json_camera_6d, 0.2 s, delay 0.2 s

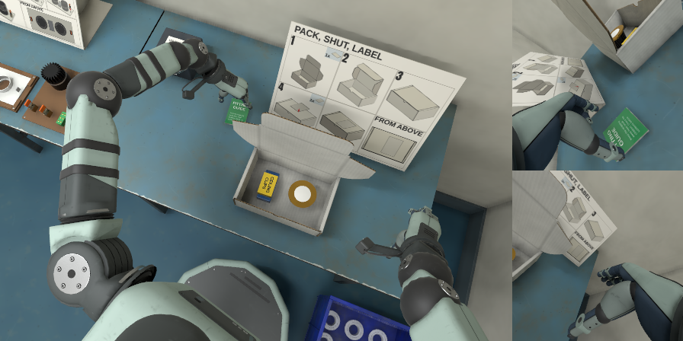R 286 123 702, 1 30 95, 58 -78 24, 81, tips 13 -10 103, 18 89 104, 3 90 105, -11 90 102. L -56 -190 1010, 1 30 95, -97 -23 9, 49, tips 13 4 105, 13 -80 106, 5 -36 63, -8 -34 55. Base. Camera 1777, -1 -30 -95
{"right": {"position": [0.286, 0.123, 0.702], "rotation": [-0.816, -0.550, 0.181, 0.578, -0.779, 0.243], "gripper": 0.081, "thumb": [0.013, -0.010, 0.103], "index": [0.018, 0.089, 0.104], "middle": [0.003, 0.090, 0.105], "ring": [-0.011, 0.090, 0.102]}, "left": {"position": [-0.056, -0.190, 1.010], "rotation": [-0.251, 0.923, -0.292, -0.968, -0.235, 0.090], "gripper": 0.049, "thumb": [0.013, 0.004, 0.105], "index": [0.013, -0.080, 0.106], "middle": [0.005, -0.036, 0.063], "ring": [-0.008, -0.034, 0.055]}, "base": [0.000, 0.000, 0.000]}

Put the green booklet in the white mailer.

{"right": {"position": [0.286, 0.123, 0.702], "rotation": [-0.816, -0.550, 0.179, 0.578, -0.779, 0.242], "gripper": 0.081, "thumb": [0.013, -0.010, 0.103], "index": [0.018, 0.089, 0.104], "middle": [0.003, 0.090, 0.105], "ring": [-0.011, 0.090, 0.102]}, "left": {"position": [-0.051, -0.193, 1.019], "rotation": [-0.243, 0.924, -0.296, -0.970, -0.227, 0.088], "gripper": 0.050, "thumb": [0.013, 0.004, 0.105], "index": [0.013, -0.083, 0.105], "middle": [0.005, -0.036, 0.063], "ring": [-0.008, -0.034, 0.055]}, "base": [0.000, 0.000, 0.000]}
